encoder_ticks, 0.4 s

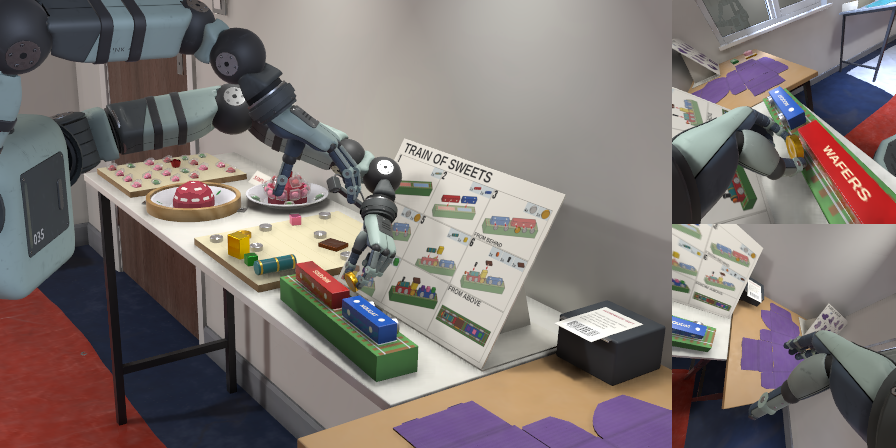R joints 152 11 49 88 55 -26 -14, 550 -89 328, 0 0 -100, 100 0 0, 81, tips 13 -10 103, 18 89 104, 3 90 105, -11 90 102. L joints 105 32 36 54 -4 -69 -56, 572 211 82, -44 -29 -85, -56 83 1, 20, tips 13 -16 105, 13 -59 105, 6 -38 54, -8 -36 48. Torso joints 624. Base. Camera 729 -1238 685, -12 94 -33, 99 13 1
3779,2175,2601,3047,2670,1755,1884,81,13,-10,103,18,89,104,3,90,105,-11,90,102,3238,2417,2459,2665,1998,1268,1406,20,13,-16,105,13,-59,105,6,-38,54,-8,-36,48,624,0,0,2048

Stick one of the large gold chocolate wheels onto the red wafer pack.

3778,2175,2601,3046,2670,1754,1884,81,13,-10,103,18,89,104,3,90,105,-11,90,102,3234,2417,2461,2664,1997,1270,1407,5,12,-24,103,14,-52,104,6,-38,54,-8,-36,48,624,0,0,2048
